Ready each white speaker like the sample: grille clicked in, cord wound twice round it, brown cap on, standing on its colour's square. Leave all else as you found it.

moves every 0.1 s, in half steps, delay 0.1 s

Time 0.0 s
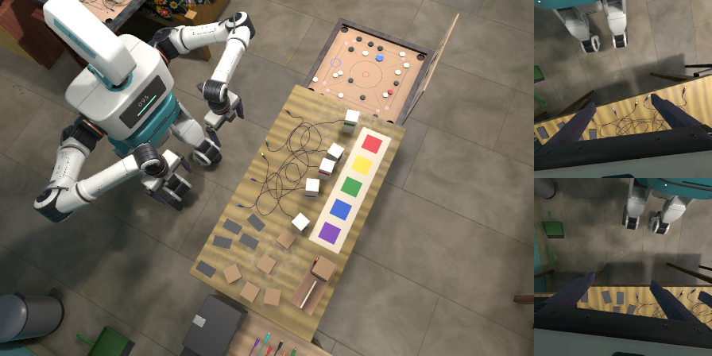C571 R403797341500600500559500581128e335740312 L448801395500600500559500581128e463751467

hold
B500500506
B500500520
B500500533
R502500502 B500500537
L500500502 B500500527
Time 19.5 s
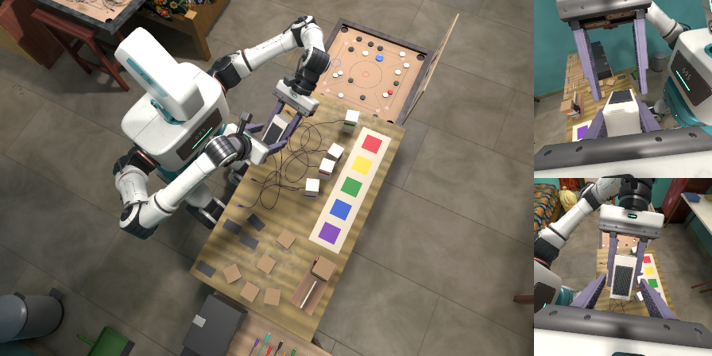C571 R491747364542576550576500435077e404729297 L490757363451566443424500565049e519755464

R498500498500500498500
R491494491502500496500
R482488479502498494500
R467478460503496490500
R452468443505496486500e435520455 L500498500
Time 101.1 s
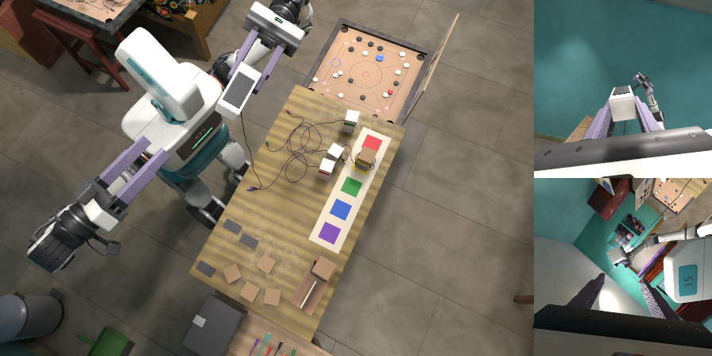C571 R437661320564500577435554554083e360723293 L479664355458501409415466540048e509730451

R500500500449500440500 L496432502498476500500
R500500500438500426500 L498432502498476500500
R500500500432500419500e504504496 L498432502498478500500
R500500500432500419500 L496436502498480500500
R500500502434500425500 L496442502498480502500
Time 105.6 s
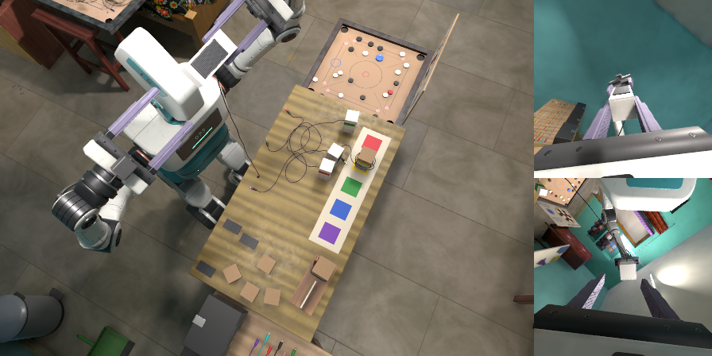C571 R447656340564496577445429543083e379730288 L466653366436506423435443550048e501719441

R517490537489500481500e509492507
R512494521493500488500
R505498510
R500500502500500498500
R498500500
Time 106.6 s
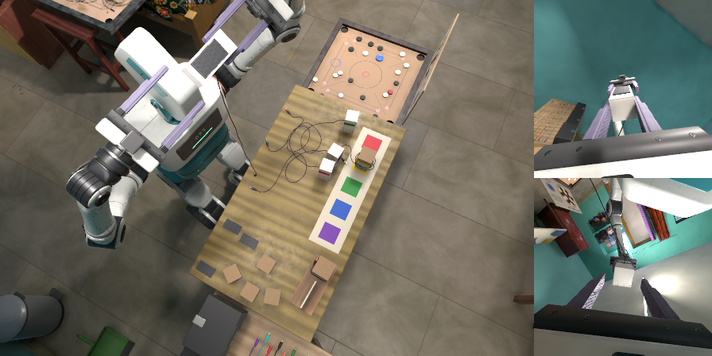C571 R452654349564494576435443550083e382728289 L467653366436506423435443550048e501719441

hold
hold
R506500506
R513498515
R522498526
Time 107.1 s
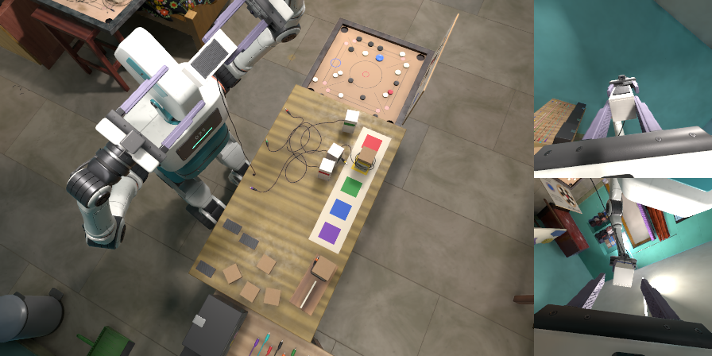C571 R452654349564494576435443550083e383727290 L466653366436506423435443550048e501719441

R526498532
R524500528
R515498519
R507500508
R502500502
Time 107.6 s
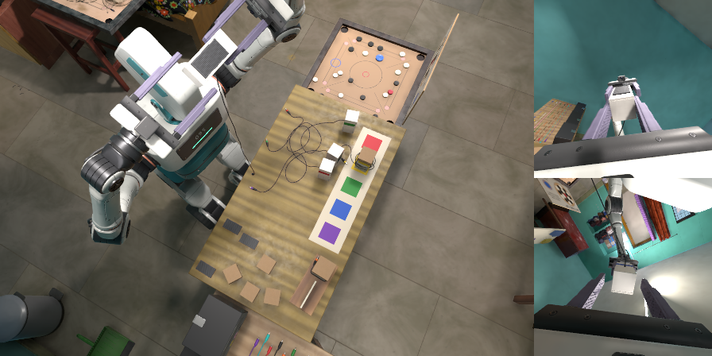C571 R458653356564494577435443550083e386726292 L467653366436506423435443550048e501719441

hold
R500500500500500500460
R500500500500500500460
R500500500500500500460
hold
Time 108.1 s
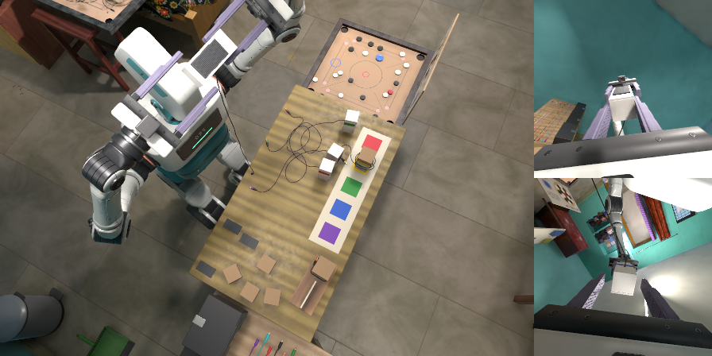C571 R458653356564494576435443550075e386726292 L467653366436506423435443550048e501719441

R500500500500500500460
R500500500500500500460
R500500500500500500490
R500500500500500500490
R500500500500500500490
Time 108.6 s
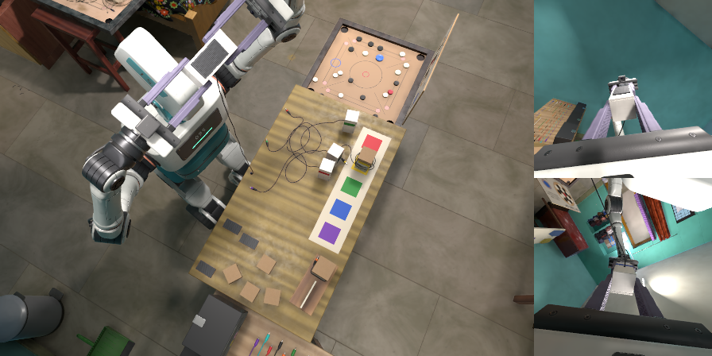C571 R458653356564494577435443550048e386726292 L467653366436506423435443550048e501719441

hold
L500498500498502502500
hold
R500500500
hold
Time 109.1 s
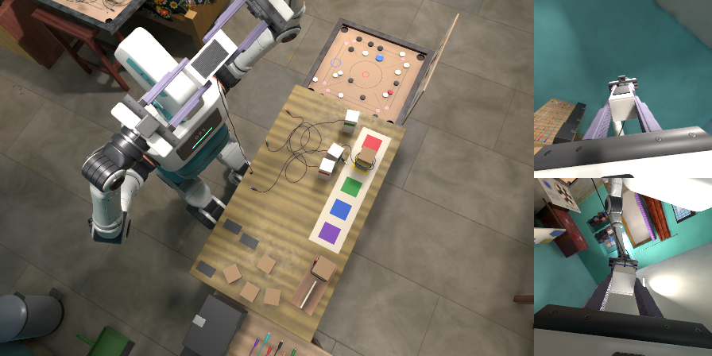C571 R458653356564494576435443550048e386726292 L467653366436506423435443550048e501720441

hold
L498498500500500500535
hold
hold
hold
L502502500
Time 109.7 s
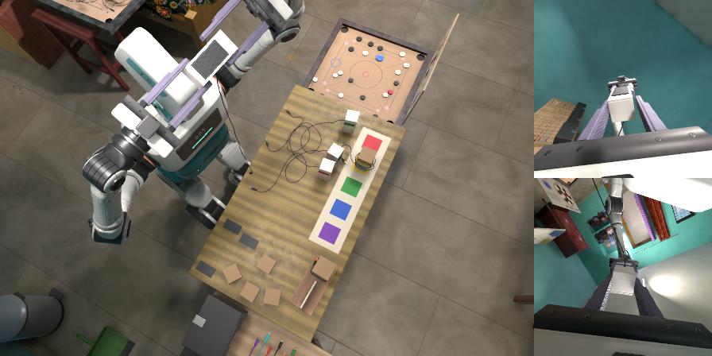C571 R458654356564494577435443550048e386726292 L466652366436506423435443550070e500719441

hold
R498498500504500506500 L507500510500500500540
R498498500513500515500 L520498523500500500540
R500498500528498530500 L529498536500500500522
R500498500546496551500 L531498538
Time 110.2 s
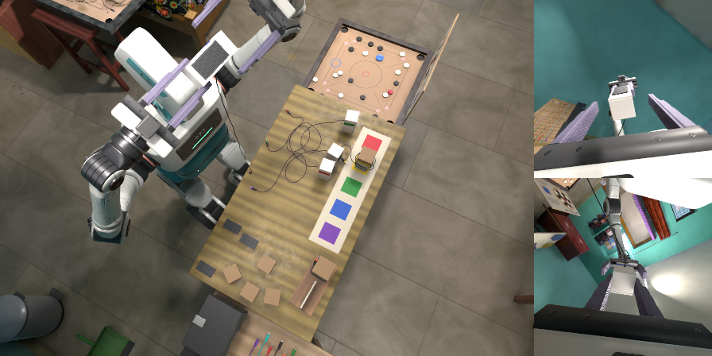C571 R458654356564495576439437548048e386725292 L468652368436506423435443550124e501720442

R500498500559494568500e478492504 L524498528496500496500
R500496500568494577500 L511498513489502487500
R498496498570496581500 L502500502478502472500
R498500498570496583500 L498500498463504455500e500500502
R500498500572494583500 L500500500447504440500
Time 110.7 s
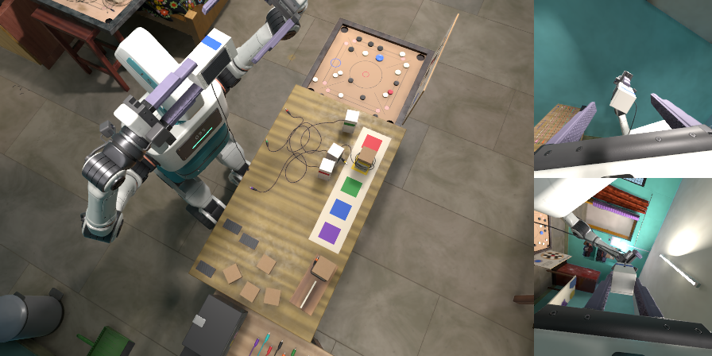C571 R458653356564495576502400492048e380723294 L473652374436506424428461557127e501719443

R500498502572494581500 L500500502439506430500
R500498500572494581500e476492508 L502500500436506424500
R500500500572494583500 L500500498436506422500
R498498498572494583500 L496500500434506423500
R500498500570494583500 L498500500434506423500
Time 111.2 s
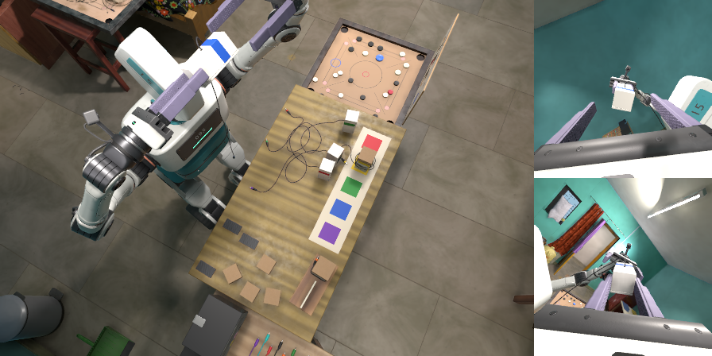C571 R458654356564495577563447444048e376721295 L474652375436506424431539561127e501720441

R502498500570494583500e479488512 L502500500434506423500
R500498500572496583500 L502500498434506423500
R498498500572496583500 L498500500434506423500
R498500500570494581500 L498500500436506422500
R500500500570494581500e483488515 L500502500436504424500
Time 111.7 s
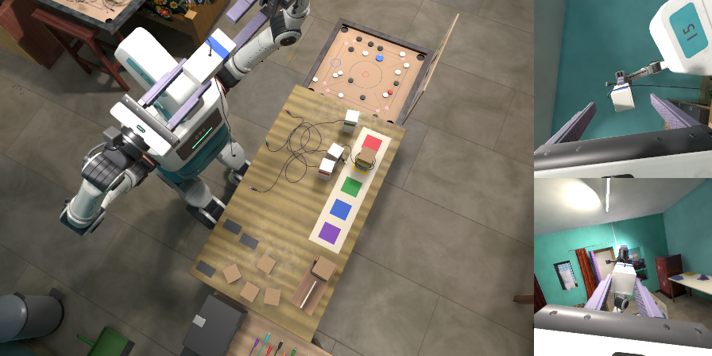C571 R458654356564495576569547445048e371718298 L473652375436506424489598516127e502721438

R500498500572494583500 L500500500434506425500
R500498502572494583500 L500500502436506426500
R500498502570494583500 L500500500443504432500
R500498500568494579500 L500500498456504447500
R500498500564496576500e498498500 L500500500471502464500
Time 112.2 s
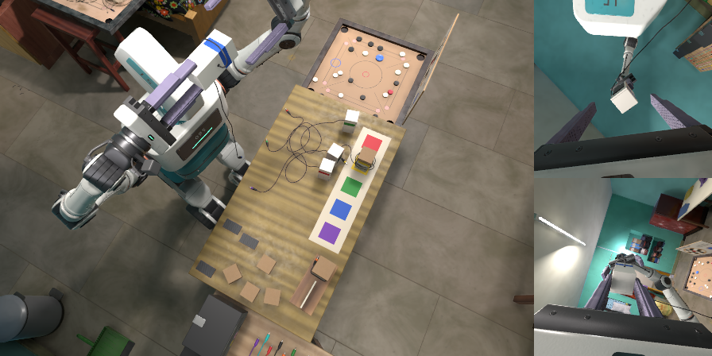C571 R458654356564495577507600501048e367715302 L473652375436506423554574460127e502721436

R500500500553496562500 L496500494485500481500
R500498498537498541500 L487500487493500492500
R500498500520498523500 L480502477
R498498500509500507500 L478502476
L485502483
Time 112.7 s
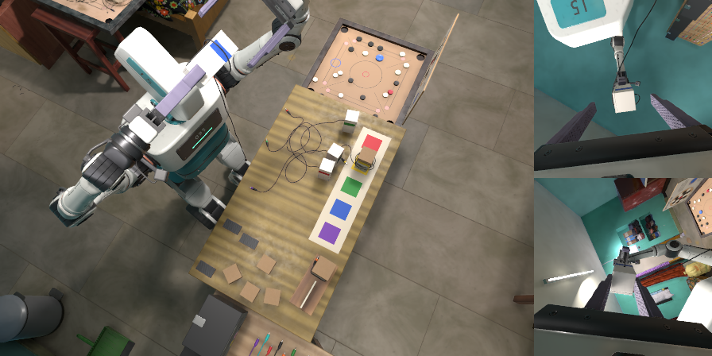C571 R458654356564495577459582539048e366714303 L471652372436506423565557450127e503722434

L493500492
hold
hold
hold
hold
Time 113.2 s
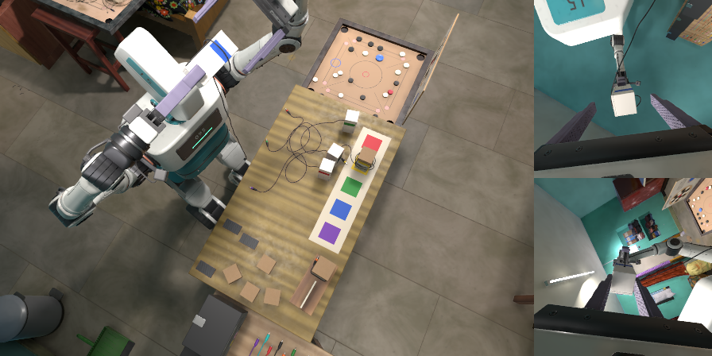C571 R458654356565495576459582540048e365714303 L469652369436506423565557450127e503722433

hold
hold
hold
hold
hold
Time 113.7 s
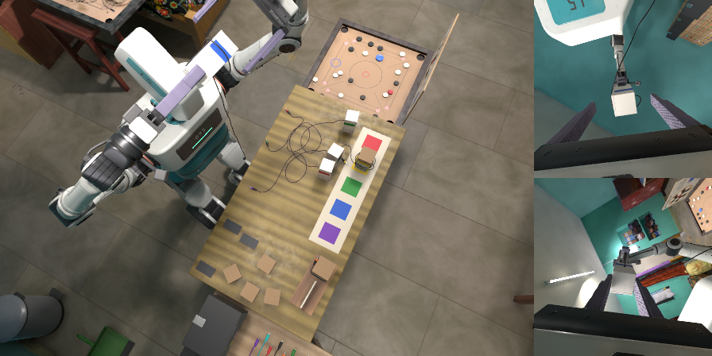C571 R458654356564495576459582540048e365714303 L469652369436506423565557450127e503722433

hold
L502502502
L502502504500500500460
L502500504500500500460
L500500502500500500460
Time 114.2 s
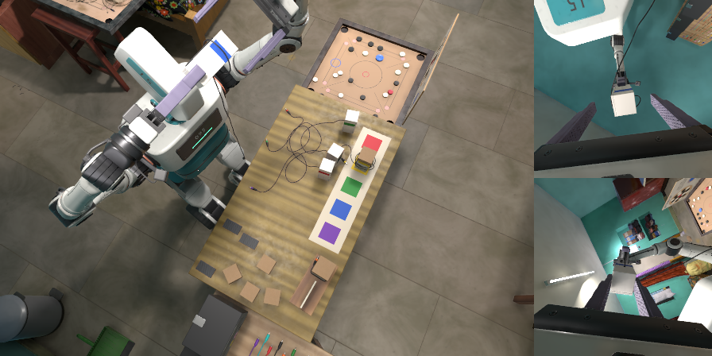C571 R458654356564495576459582540048e365714303 L469653370436506423565557450127e503722433

hold
L500500500500500500460
L502500500500500500460
L500500500500500500460
L498500500500500500460
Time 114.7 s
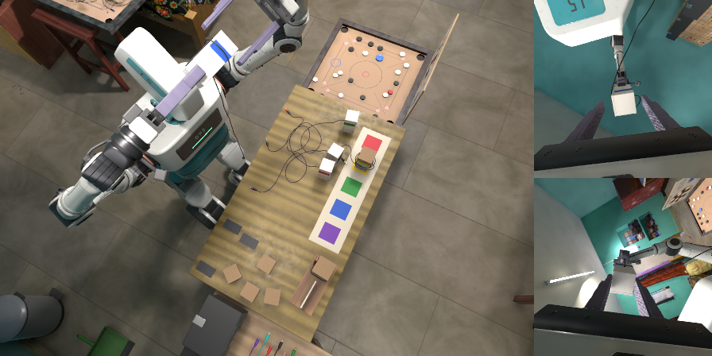C571 R458654356564495576459582540048e365714303 L470653370436506423565557450083e503722433

L500500500500500500460
L498498502500502500490
R502500498500500500500 L498498502500502500490
L498500502500502500490
L498500502
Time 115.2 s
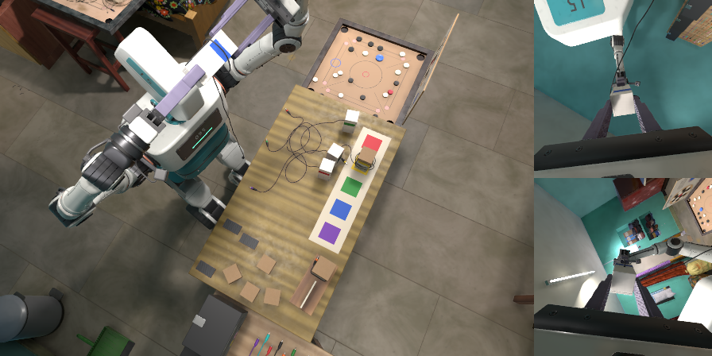C571 R458653356564494576459582540048e366714302 L470653370436506423565557450048e503722433

hold
hold
hold
hold
R500500500500500500535
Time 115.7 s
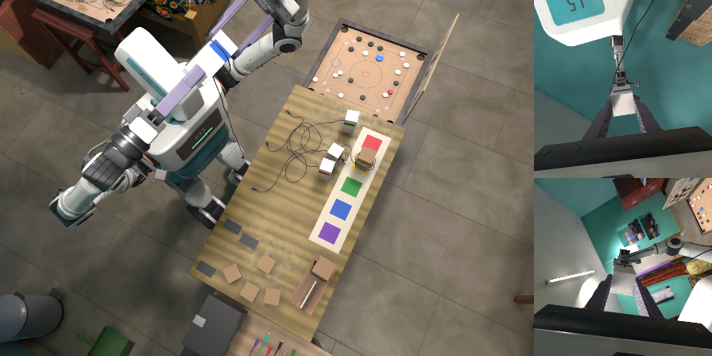C571 R458653356564494576459582540048e366714302 L470653370436506423565557450048e503722433

hold
hold
hold
L500498498498500502500
hold
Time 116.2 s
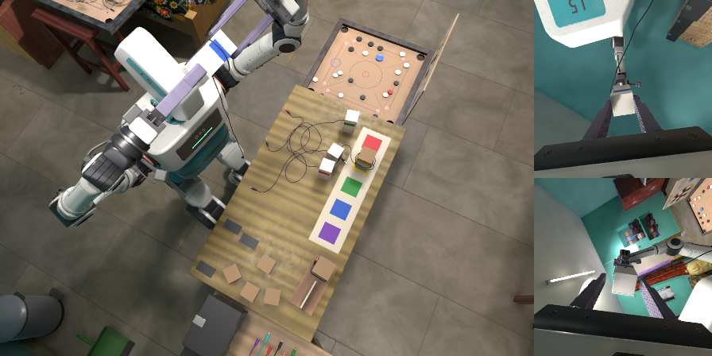C571 R458653356564494576459582541083e366714302 L469653370435507424565557450048e503722433

R500504502502500500540 L502500500500498500500
R500510500504500498540 L500506500504500498500
R498518500506500494522 L498512500506500496500
R498526500507500491500 L500518498508500493500
R500530500509500491500 L500518500508500493500
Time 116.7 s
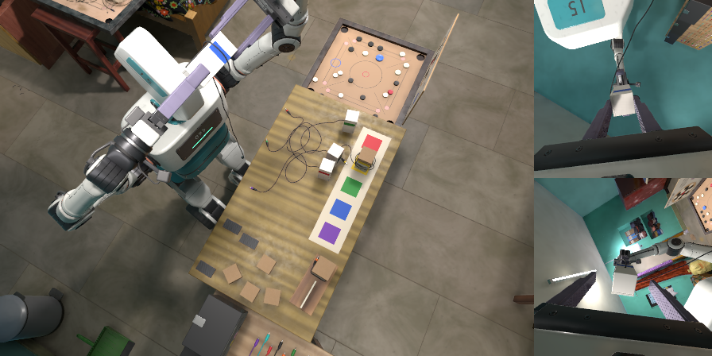C571 R458656356564491576461582543123e363716300 L469655370436510424566557452048e502721433

R500528500510500493500 L500518500508500493500
R500520500501500490500 L500514498510498499500
R500508500489502483500 L500504500515496513500
R500502500474506468500 L500498502526492532500
R500500502456512449500 L500498502542488553500
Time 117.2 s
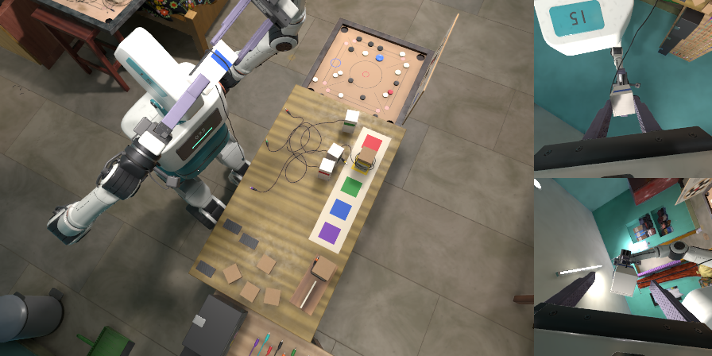C571 R458661356563482575471584545126e360723293 L469659370437519425567562459048e500719433

R500500502443516432500 L500498500555484568500
R500500500434518423500 L500498500564482578500e497496514
R500502500432520421500 L500498500568480581500
R498500500432520419500e517512489 L500498500568480583500
R500500500430518417500 L500498500568480583500
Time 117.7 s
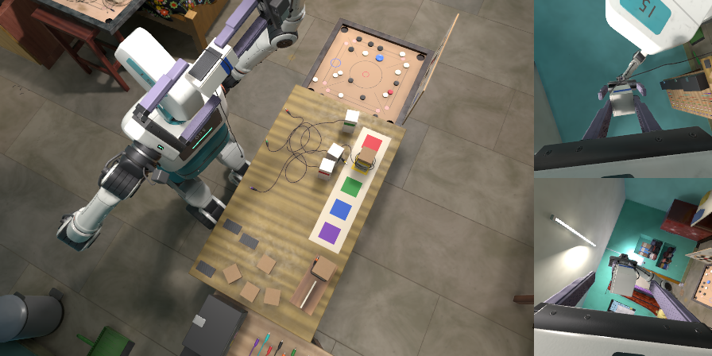C571 R458662356563482575534594493126e365727289 L469659370437519425515598512048e499719436

R500500500430518419500 L502498500568480583500
R502500500432520419500 L502498500568480583500
R500498500432520417500 L498498502568480583500
R498500500430518419500e521512490 L498498500568480583500
R500500500430518419500 L500498500568480583500
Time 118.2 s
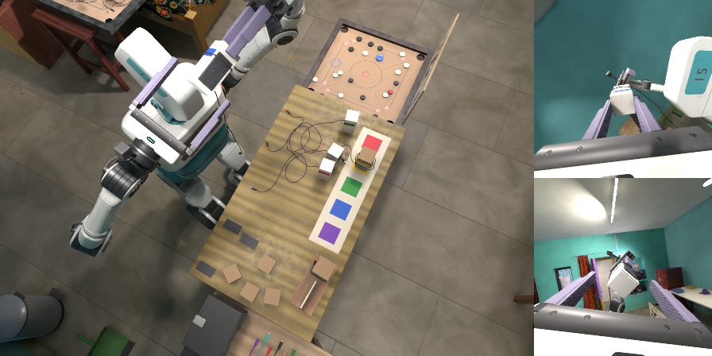C571 R458661356563482575577521440126e372732286 L469659370437519425442553562048e499718438

R500500502432518419500 L500498500568480583500
R500502502432520419500 L502498500568480583500
R500500500430520417500 L500498500570480583500
R500500500430518419500e526512496 L500498502570480583500e493494515
R500500500432518419500 L500498500568480583500
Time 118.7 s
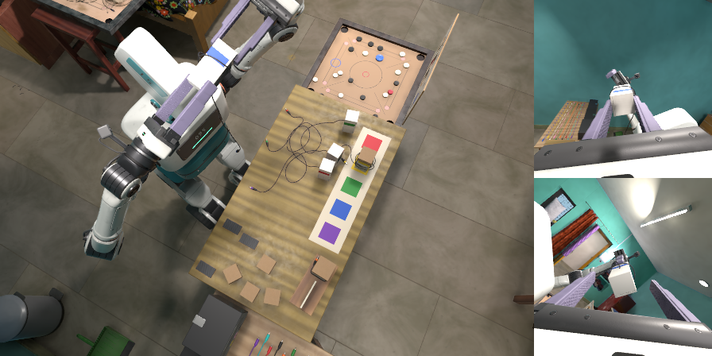C571 R458661356563482575536421451126e380736283 L469659370437519425430446546048e498717441

R500500502432518419500 L500498500568480583500
R500500500430520419500 L500498500568480581500
R500500498430520419500 L500498500568480581500
R500500500434518421500e524510500 L500498502566480581500
R500500502436516426500 L500498500564482576500
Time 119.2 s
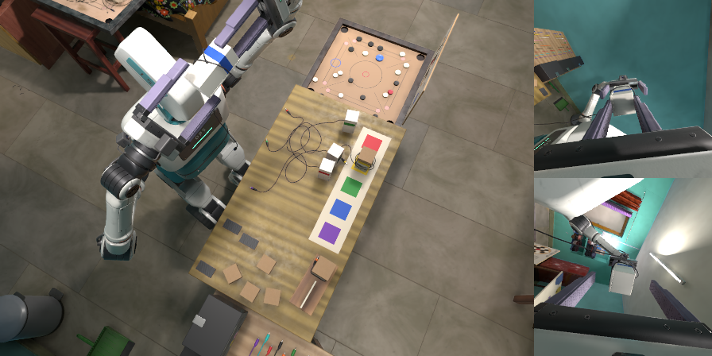C571 R458662356563482575466406506126e387739283 L469659370437518425484402489048e497716443

R498498502447514440500 L500498500551486560500
R500500500465510458500 L498500500535490542500
R500500498482506477500 L500500500520494523500
R500500500493502492500 L500498500507498510500
hold
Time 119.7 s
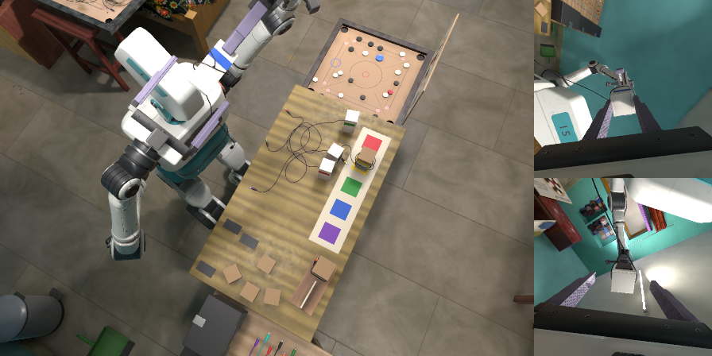C571 R458661356563482575431443544126e392741283 L470659370437519425533419452048e496715444

R500500502500500500500
hold
hold
hold
hold
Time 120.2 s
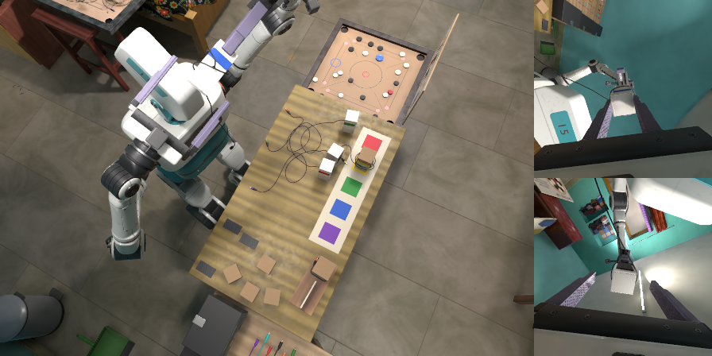C571 R458661356563482575431444545126e392741283 L469659370437518425534420451048e496716444

hold
hold
R500500500500500500460
R500500500500500500460
R500500500500500500460
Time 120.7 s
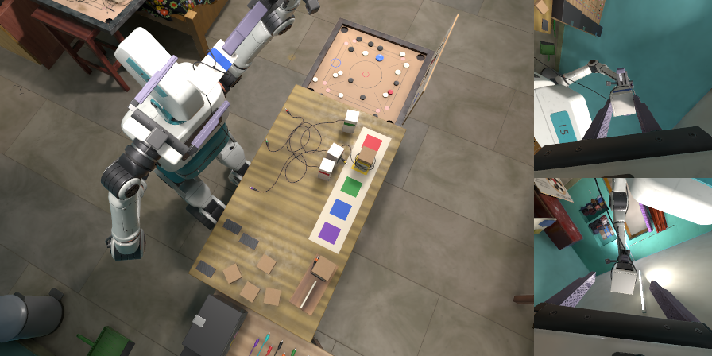C571 R458661356563482575431444545126e392741283 L469659370437519425534419451048e496716444

R500500500500500500460
R500500500500500500460
R500500500500500500460
R498500500500500500460
R498500500500500500460
